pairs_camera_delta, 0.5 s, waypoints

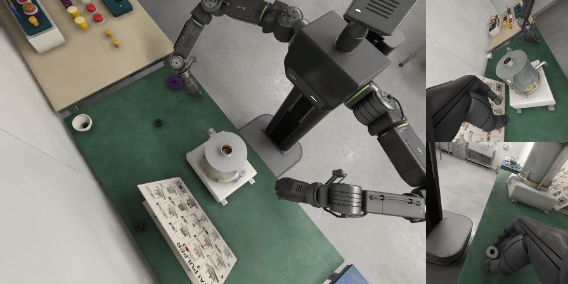R -76 -257 1243, 25 22 94, 37 88 -31, 17, tips 13 19 104, 12 61 105, 5 36 62, -8 33 56, -18 33 50. L 222 150 756, -7 36 93, 91 40 -8, 12, tips 13 -22 105, 13 -57 105, 5 -37 62, -9 -34 55, -18 -32 50. Base. Camera 1844, 7 -36 -93

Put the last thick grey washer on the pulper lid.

R: position x=+0 y=+2 z=+3 rotation rx=+0.0 ry=-0.2 rz=+0.1 grip=-6 thumb thumb_x=+0 thumb_y=+3 thumb_z=+0 index index_x=+0 index_y=-5 index_z=+0 middle middle_x=+0 middle_y=+0 middle_z=+0 ring ring_x=+0 ring_y=+1 ring_z=-1 little little_x=+0 little_y=+0 little_z=+0 | L: position x=+0 y=+0 z=+0 rotation rx=+0.1 ry=+0.0 rz=+0.0 grip=-1 thumb thumb_x=+0 thumb_y=+0 thumb_z=+0 index index_x=+0 index_y=+0 index_z=+0 middle middle_x=+0 middle_y=+0 middle_z=+0 ring ring_x=+0 ring_y=+0 ring_z=+0 little little_x=+0 little_y=+0 little_z=-1 | base forward=+0 left=+0 turn_left=+0.0
